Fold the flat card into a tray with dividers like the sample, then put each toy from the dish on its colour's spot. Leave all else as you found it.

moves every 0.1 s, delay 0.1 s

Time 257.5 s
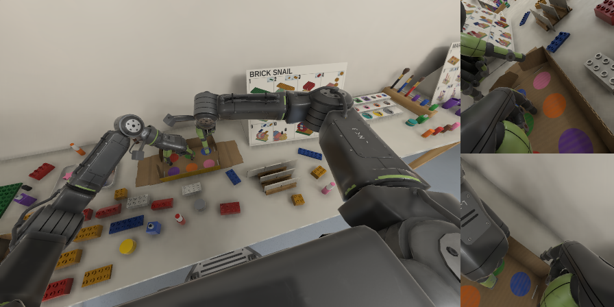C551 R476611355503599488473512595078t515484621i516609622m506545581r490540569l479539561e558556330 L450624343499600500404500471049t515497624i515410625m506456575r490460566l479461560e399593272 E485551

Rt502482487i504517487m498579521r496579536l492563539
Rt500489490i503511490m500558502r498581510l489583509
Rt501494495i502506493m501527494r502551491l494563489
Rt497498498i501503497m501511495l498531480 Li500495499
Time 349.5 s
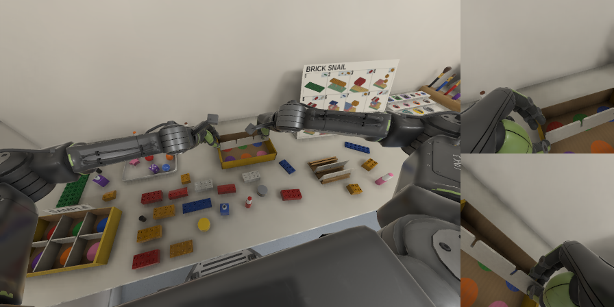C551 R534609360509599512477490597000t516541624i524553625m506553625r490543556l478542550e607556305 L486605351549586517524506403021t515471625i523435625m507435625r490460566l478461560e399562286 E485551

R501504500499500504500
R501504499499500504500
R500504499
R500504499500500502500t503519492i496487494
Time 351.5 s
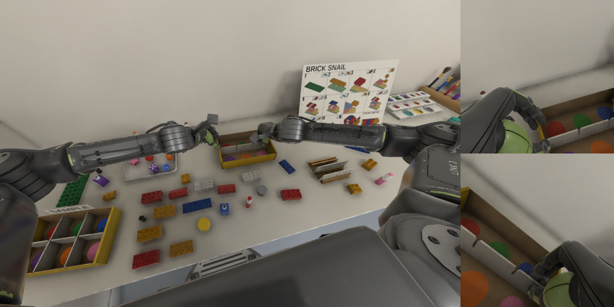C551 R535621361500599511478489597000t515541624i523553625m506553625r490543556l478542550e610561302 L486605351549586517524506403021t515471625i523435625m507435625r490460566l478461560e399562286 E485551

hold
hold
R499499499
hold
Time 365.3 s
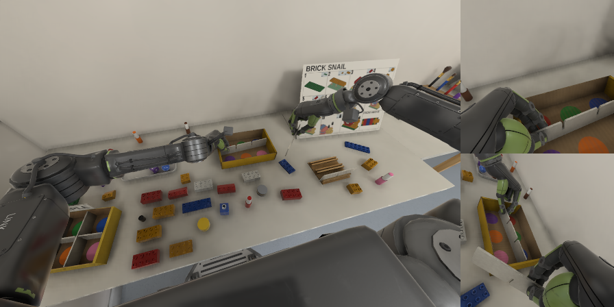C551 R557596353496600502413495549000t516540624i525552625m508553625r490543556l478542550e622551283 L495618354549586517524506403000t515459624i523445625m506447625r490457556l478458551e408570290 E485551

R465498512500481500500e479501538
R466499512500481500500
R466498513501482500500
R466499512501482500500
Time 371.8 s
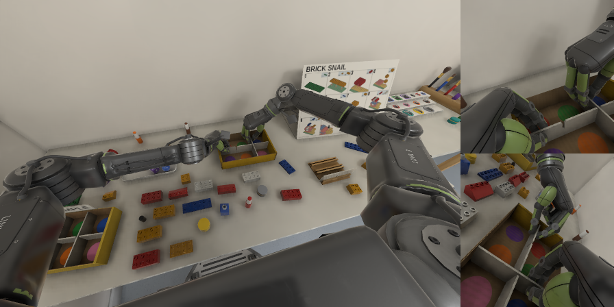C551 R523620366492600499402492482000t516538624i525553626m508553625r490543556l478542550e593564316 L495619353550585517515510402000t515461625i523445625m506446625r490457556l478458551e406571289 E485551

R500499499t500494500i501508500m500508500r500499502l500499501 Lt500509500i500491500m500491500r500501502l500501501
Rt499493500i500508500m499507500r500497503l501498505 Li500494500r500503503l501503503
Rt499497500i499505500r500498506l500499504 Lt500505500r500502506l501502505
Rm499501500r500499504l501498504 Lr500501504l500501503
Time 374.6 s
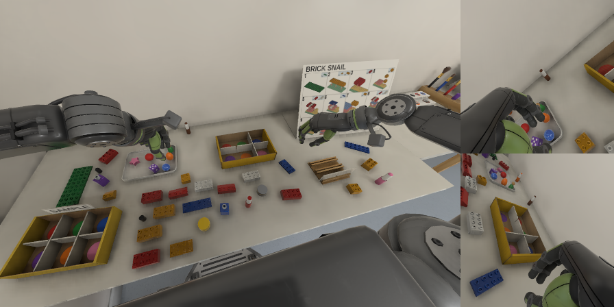C551 R572600342488598512417483553018t515530624i524564625m507564625r490540566l478539559e629548262 L450585323501600500515500401031t515476625i524430625m506430626r490460566l479461559e382535268 E485551

R538500480501519502500e500494452
R538499481501519502500e497494454
R538499481501518502500e494492459
R538500480501518502500e492494459
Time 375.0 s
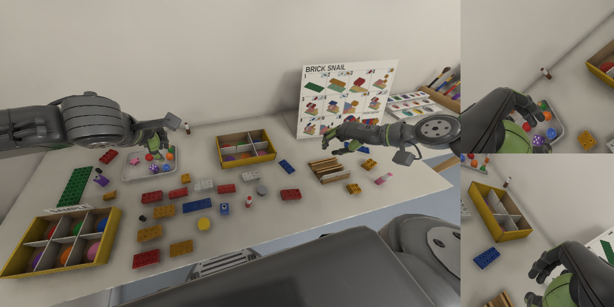C551 R589600333488598518436479574018t515530624i524564625m507564625r490540566l478539559e629544240 L449585322500600500515500401031t515476625i524430625m506430626r490460566l479461559e381534268 E485551

R537500480501519502500e490494463
R536500481501519502500e489494466 L499499500
R533504483501519502500e489493471
R527509486501518502500e491493480
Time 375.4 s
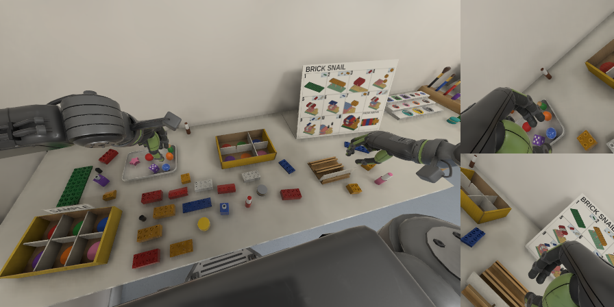C551 R605600325491597523460475588018t515530624i524564625m507564625r490540566l478539559e625541224 L449585323500600501515501401031t515476625i524430625m506430626r490460566l479461559e382534268 E485551

R516514491500513501500e495493490
R507515496500508500500 L499500500
R502510499500504500500
hold
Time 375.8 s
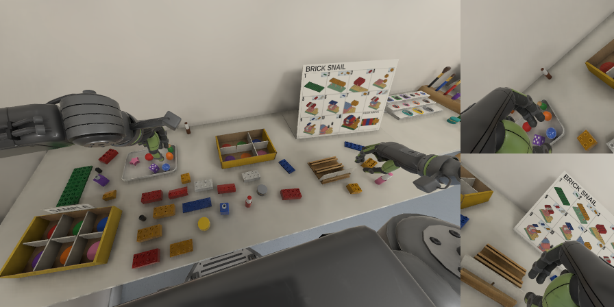C551 R612606321493597525477474594018t515530624i524563625m507564625r490540566l478539559e622539218 L449584323500600501515501401031t515476625i524430625m506430626r490460566l479461559e382534268 E485551

hold
hold
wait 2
R498499502 L499500501
hold
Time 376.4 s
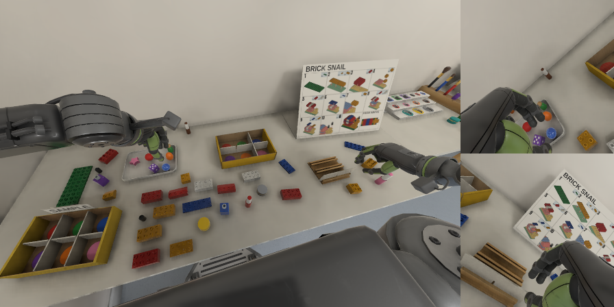C551 R612606321493597525477474594018t515530624i524563625m507564625r490540566l478539559e622538219 L449584322500600501515501401031t515476625i524430625m506430626r490460566l479461559e382534268 E485551

R499499501
hold
hold
R493506503
R487514506
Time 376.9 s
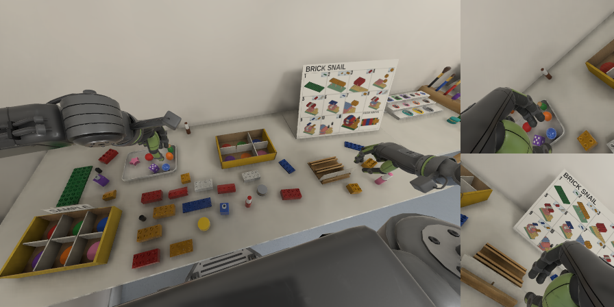C551 R612607322494597525477474594018t515530624i524563625m507564625r490540566l478539559e622538219 L449584323500600501515501401031t515476625i524430625m506430626r490460566l479461559e382534268 E485551

R487521506
R491523504
R496519502
R498514500
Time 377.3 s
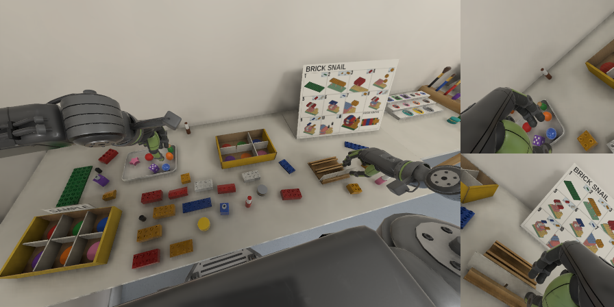C551 R607616324493597525477474594018t515530624i524564625m507564625r490540566l478539559e625537226 L449585323500600500515500401031t515476625i524430625m506430626r490460566l479461559e382534268 E485551

R499507500
hold
hold
Rt500504500i500496500m500496500
Rt501505499i500497499m500497499r500500499
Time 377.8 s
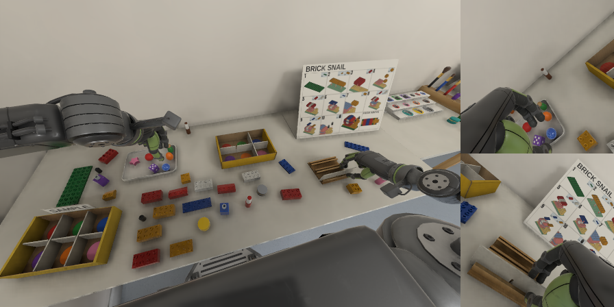C551 R607619324494597525477474594018t515530624i524563625m507564625r490540566l478539559e626538228 L449585323500600501515501401031t515476625i524430625m506430626r490460566l479461559e382534268 E485551

Rt500503500i500497500m500496500r499500500
Rt500505499i499497499m500497499r500500499
Rt500500501i500499501m500499501r500500501
Rt500505499i500497499m499497499r500500499
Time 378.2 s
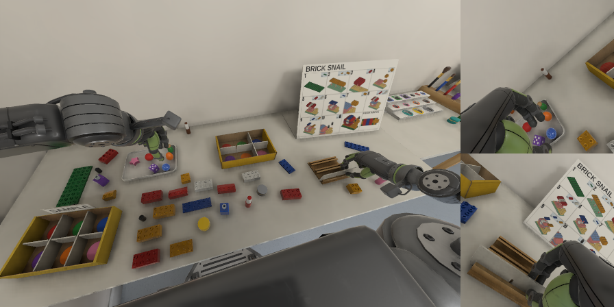C551 R607619324494597525477474594009t515536623i523559625m507559625r490540566l478539559e626538228 L449585323500600501515501401031t515476625i524430625m506430626r490460566l479461559e382534268 E485551

Rt500501501i501497501m500496501r500500501
Rt500503500i500495500m500495500
Rt500502501m500496501
Rt500503501i500494500m500495500
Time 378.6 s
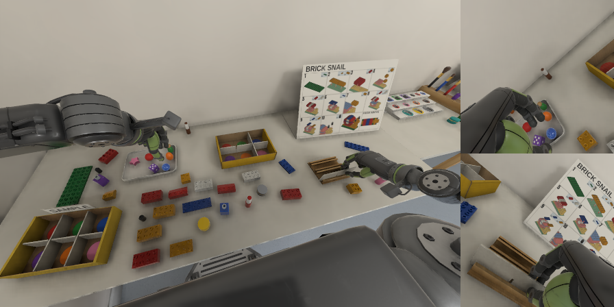C551 R607619324494597525477474594003t515538624i524555626m506555625r490540566l478539559e626538228 L449585323500600501515501401031t515476625i524430625m506430626r490460566l479461559e382534268 E485551

Rt500502499i500498499m500498499
Rt501510496i499495498m500495497r500500498l501500499
Rt502518492i498492496m499493495r500500497l501500497
Rt502520491i498491496m499492495
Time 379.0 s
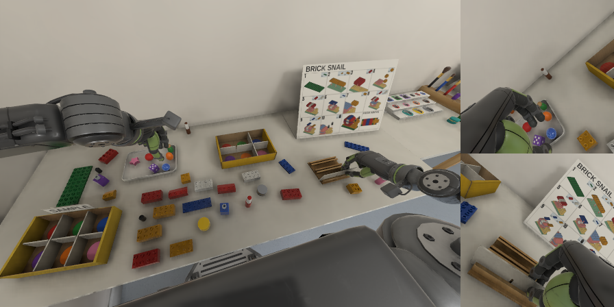C551 R607619324494597525477474594000t515539624i524553625m507553625r490540565l479539559e626538228 L449585323500600501515501401031t515476625i524430625m506430626r490460566l479461559e382534268 E485551

R499499500t502520492i497490496m499491495r500500497
Rr500500497l501501497
hold
Rr500500497
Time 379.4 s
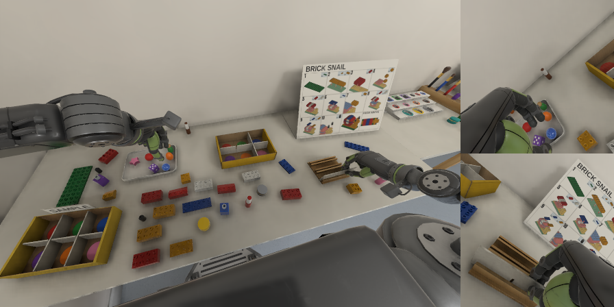C551 R607619324494597525477474594000t515540624i523553625m506553625r490540562l479539555e626538228 L449585323500600501515501401031t515476625i524430625m506430626r490460566l479461559e382534268 E485551

Rr500500497l500500498
hold
Rr500501497l500500498
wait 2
R499495500r499501499l500501499
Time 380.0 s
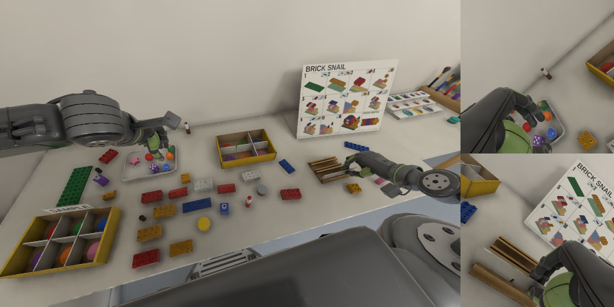C551 R607619324494597525477474594000t515540624i523553625m507553625r490541557l479540552e626538228 L449585323500600501515501401031t515476625i524430625m506430626r490460566l479461559e382534268 E485551

R499491500
R499486500
R499483500m499491496r500502499l500501500
R497480500
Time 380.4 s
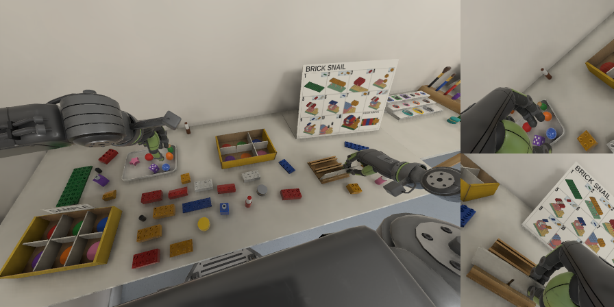C551 R607616324494597525477474594000t515540624i523553625m507553625r490541557l479541551e625537227 L449585323500600501515501401031t515476625i524430625m506430626r490460566l479461559e382534268 E485551

R495477501
R492471502
R489467504
R480470507
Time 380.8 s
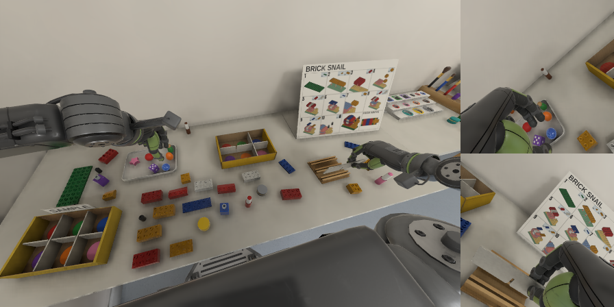C551 R606605325494597525477474594000t515540624i523553625m506553625r490543556l478542551e623530226 L449585323500600501515501401031t515476625i524430625m506430626r490460566l479461559e381534268 E485551

R470477510500499500500
R462488514500492500500
R459496515500484500500 L498500501
R460498516500481499500
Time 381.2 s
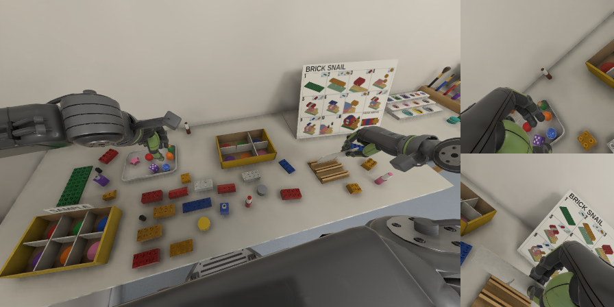C551 R592596330493597524469475592000t515540624i523553625m506553625r490543556l478542551e622519236 L450585323500600501515501401031t515476625i524430625m506430626r490460566l479461559e382534268 E485551

R461498515500481499500
R460499514499481499500
R459498515499481499500
R459499515500481499500
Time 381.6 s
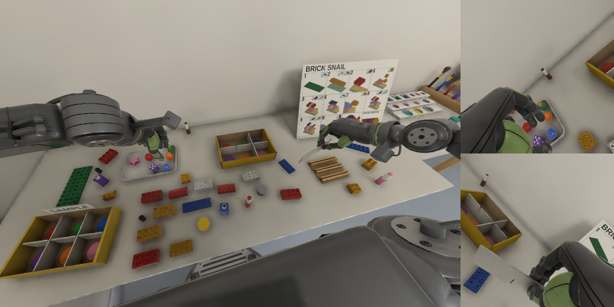C551 R577596336488597520446477581000t515540624i523553625m506553625r490543556l478542551e626527245 L449584323500600501515501401031t515476625i524430625m506430626r490460566l479461559e381534268 E485551

R460499515500481499500
R460498515500481499500
R460498515500481499500
R460499514500482499500
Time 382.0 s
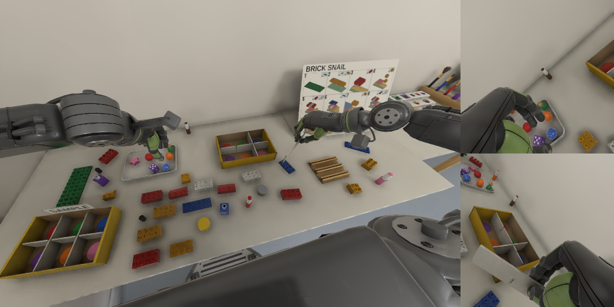C551 R559596343485598515425479562000t515540624i523553625m506553625r490543556l478542551e628541263 L449585323500600500515500401031t515476625i524430625m506430626r490460566l479461559e382534268 E485551

R459499514499482499500
R459498514500481499500
R460498515500481499500
R460498515500481498500
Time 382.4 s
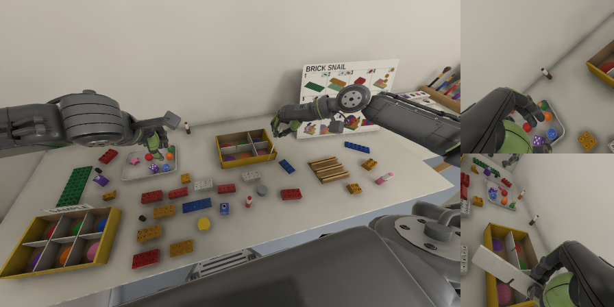C551 R542596350483598509410481538000t515540624i523553625m506553625r490543556l478542551e622557283 L449585323500600500515500401031t515476625i524430625m506430626r490460566l479461559e382534268 E485551

R459499514500481498500
R459499513500482499500
R460499513500482499500
R461500513500481498500
